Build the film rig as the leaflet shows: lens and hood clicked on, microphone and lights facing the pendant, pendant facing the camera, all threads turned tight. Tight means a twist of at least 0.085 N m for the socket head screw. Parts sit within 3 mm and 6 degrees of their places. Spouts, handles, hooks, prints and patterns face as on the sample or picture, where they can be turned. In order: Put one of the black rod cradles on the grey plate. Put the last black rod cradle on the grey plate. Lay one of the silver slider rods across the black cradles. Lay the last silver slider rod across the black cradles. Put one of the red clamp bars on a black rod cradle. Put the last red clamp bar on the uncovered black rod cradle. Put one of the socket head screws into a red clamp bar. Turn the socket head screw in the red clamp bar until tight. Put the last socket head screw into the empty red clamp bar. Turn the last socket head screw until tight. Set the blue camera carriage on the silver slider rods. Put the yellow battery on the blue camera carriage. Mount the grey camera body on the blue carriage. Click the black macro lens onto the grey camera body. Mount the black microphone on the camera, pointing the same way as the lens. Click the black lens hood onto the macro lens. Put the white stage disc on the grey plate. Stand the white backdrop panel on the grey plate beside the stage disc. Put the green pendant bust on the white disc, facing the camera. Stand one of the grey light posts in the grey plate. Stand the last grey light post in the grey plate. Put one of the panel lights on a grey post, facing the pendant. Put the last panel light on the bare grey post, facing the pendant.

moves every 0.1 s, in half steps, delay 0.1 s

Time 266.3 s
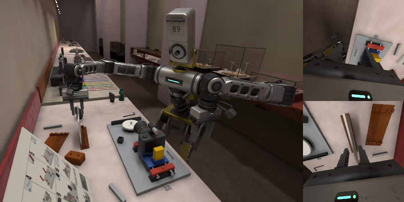C522 R414600432500600500409500460029e434552501 L553589381500600500411500455064e624544393

R500524500
R500514500
hold
hold
R502500500500500500471
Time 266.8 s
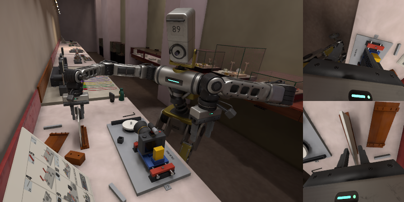C522 R414604432500600500409500460029e434553501 L553589381500600500411500455064e624544393

hold
hold
hold
hold
hold
R500488500e502486500 L500490500
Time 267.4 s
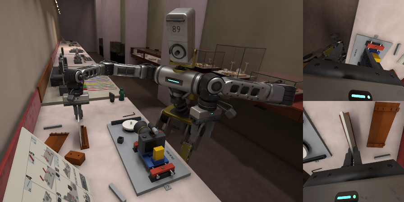C522 R415604431500600500409500460005e434553501 L553589381500600500411500455064e624544393

R500476500 L500478500
R500462500 L500462500
R500454500 L500452500
R500438500 L500458500
R502420500 L500472500
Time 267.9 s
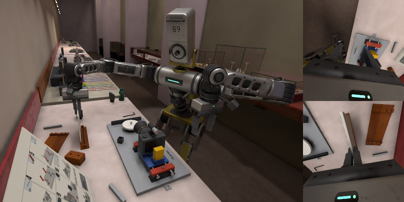C522 R415594432500600500409500460005e435548500 L553580381500600500411500455064e622542393

R502402500 L500486500
R500388500
R500382500
R500384498
R500400500
